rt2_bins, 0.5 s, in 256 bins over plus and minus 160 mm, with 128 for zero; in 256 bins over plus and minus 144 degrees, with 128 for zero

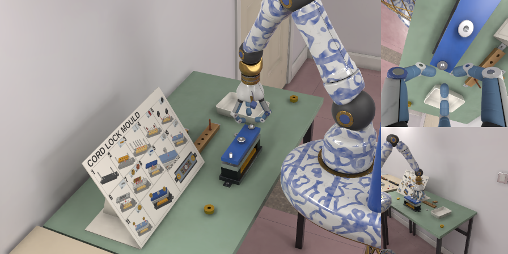R 416 -149 121, 1 0 -100, 100 -2 1, 36, tips 0 -26 132, 22 13 133, -22 13 133. Base. Camera -189 1316 1209, 40 -71 -57, -89 -46 -5

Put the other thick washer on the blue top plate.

0 174 93 86 128 128 118 190 128 128 128 128 128 128 128 128 128 128 128 128
